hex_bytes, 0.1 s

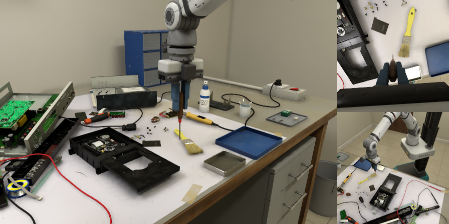R 34 218 676, 0 100 0, 86 0 51, 16. Camera 363, 0 33 94, 100 -1 0

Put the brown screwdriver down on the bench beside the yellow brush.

7FA80A8A4801802822DF8
